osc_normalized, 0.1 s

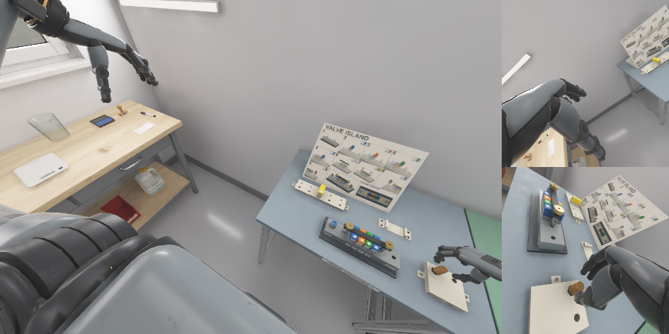R 573 -466 76, 0 0 -100, 66 75 0, 35, tips 16 21 124, 26 73 125, 6 73 124, -13 40 66. L 329 509 553, 0 0 -100, -100 0 0, 96, tips 17 13 122, 29 -106 123, 6 -107 125, -18 -107 121. Base. Camera 118 41 721, 58 35 -73, 51 -86 0

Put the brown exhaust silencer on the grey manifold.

[0.002, -0.003, -0.028, 0.000, 0.000, 0.000, 0.49, 0.000, 0.013, 0.000, 0.000, -0.019, 0.000, 0.000, -0.019, 0.000, 0.000, 0.000, 0.000, 0.000, 0.000, 0.000, 0.000, 0.000, 0.000, -1.00, 0.000, 0.000, 0.000, 0.000, 0.000, 0.000, 0.000, 0.000, 0.000, 0.000, 0.000, 0.000, 0.000, 0.000, 0.000]
